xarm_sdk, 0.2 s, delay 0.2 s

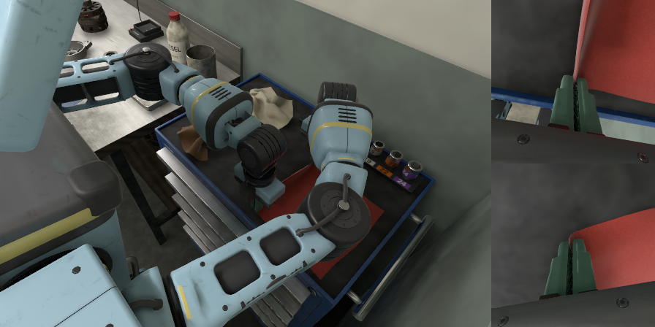R 606 -156 167, 0 1 -100, 0 -100 -1, 3. L 385 -149 166, 1 0 -100, -1 -100 0, 2. Base. Camera 117 -381 761, 44 45 -78, 73 -69 1
right.set_servo_cartesian([606.4, -156.1, 166.7, -179.6, 0.0, 0.1])
right.set_gripper_position(20)
left.set_servo_cartesian([384.6, -148.8, 166.2, -179.7, -0.5, -0.8])
left.set_gripper_position(19)
base.move(0.0, 0.0, 0.0)

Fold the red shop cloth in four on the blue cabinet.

right.set_servo_cartesian([605.9, -119.6, 187.6, -179.9, -2.4, 0.1])
right.set_gripper_position(21)
left.set_servo_cartesian([385.6, -117.1, 187.4, -179.8, -0.1, -0.9])
left.set_gripper_position(0)
base.move(0.0, -0.1, 0.0)
